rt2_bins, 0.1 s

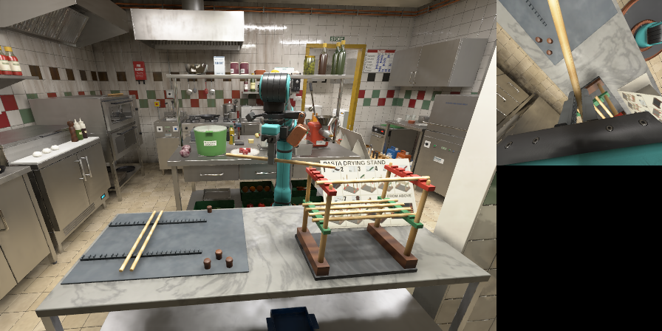R 547 -389 356, -1 -1 -100, -71 70 0, 11. Base. Camera 1146 -753 589, -85 40 -34, 42 91 0

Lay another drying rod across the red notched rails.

0 139 144 129 129 128 136 241 128 128 128
